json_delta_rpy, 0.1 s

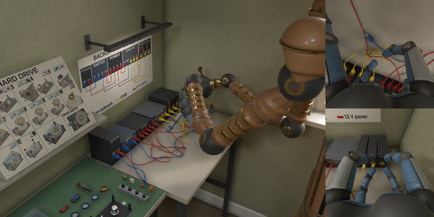R 763 -376 167, 89 0 -45, -32 -70 -64, 43, tips 0 -31 179, 31 0 179, 0 31 179, -31 0 179. L 637 -191 79, 10 -17 -98, -88 44 -17, 26, tips 0 23 163, 146 0 157, 0 -23 163, -146 0 157. Base. Camera -12 1165 1011, 45 -74 -49, -85 -52 0

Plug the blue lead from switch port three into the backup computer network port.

{"right": {"position": {"x": 0.0, "y": 0.8, "z": 0.3}}, "left": {"position": {"x": 0.0, "y": 0.6, "z": 0.1}}, "base": {"forward": -0.2, "left": -2.5, "turn_left": 0.0}}
